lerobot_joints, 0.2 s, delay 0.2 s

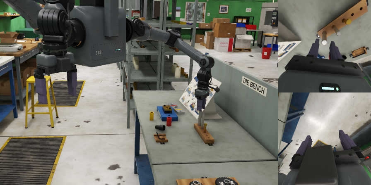R joints 2 127 -6 115 -70 32 118, 353 -497 480, 0 0 -100, 0 -100 0, 94. L joints 21 80 -46 91 -65 -10 -87, 346 554 147, 0 0 -100, -3 -100 0, 36. Torso joints 626. Base. Camera 1008 -969 730, -58 76 -29, 79 61 3
{"right_j1.pos": 2.4, "right_j2.pos": 126.9, "right_j3.pos": -5.8, "right_j4.pos": 115.3, "right_j5.pos": -69.8, "right_j6.pos": 31.7, "right_j7.pos": 118.4, "right_grip.pos": 100, "left_j1.pos": 21.1, "left_j2.pos": 80.4, "left_j3.pos": -46.0, "left_j4.pos": 91.4, "left_j5.pos": -65.5, "left_j6.pos": -9.6, "left_j7.pos": -87.1, "left_grip.pos": 39, "t1.pos": 626.4, "forward.pos": 0.0, "left.pos": 0.0, "turn_left.pos": 0.0}

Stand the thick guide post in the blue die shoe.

{"right_j1.pos": 2.4, "right_j2.pos": 127.0, "right_j3.pos": -5.8, "right_j4.pos": 115.3, "right_j5.pos": -69.8, "right_j6.pos": 31.7, "right_j7.pos": 118.4, "right_grip.pos": 100, "left_j1.pos": 19.9, "left_j2.pos": 73.7, "left_j3.pos": -48.3, "left_j4.pos": 82.5, "left_j5.pos": -60.9, "left_j6.pos": -11.4, "left_j7.pos": -92.8, "left_grip.pos": 39, "t1.pos": 626.4, "forward.pos": 0.0, "left.pos": 0.1, "turn_left.pos": 0.0}
